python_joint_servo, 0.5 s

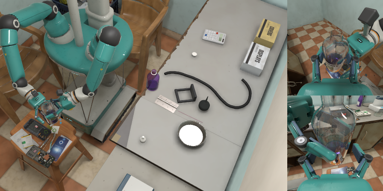R joints -18 63 90 -86 -42 33, 552 198 108, 16 92 -34, 98 -17 0, 96. L joints 20 29 125 -71 -45 12, 557 184 155, 72 -60 -35, -64 -77 1, 59. Torso joints 480. Camera 995 888 1403, -51 -23 -83, -49 87 5
right.servo_j([-0.320, 1.091, 1.565, -1.500, -0.726, 0.572])
right.gripper.move(0.096)
left.servo_j([0.355, 0.500, 2.180, -1.244, -0.784, 0.211])
left.gripper.move(0.059)
torso.move(0.480)

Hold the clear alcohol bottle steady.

right.servo_j([-0.322, 1.092, 1.564, -1.496, -0.724, 0.573])
right.gripper.move(0.056)
left.gripper.move(0.047)
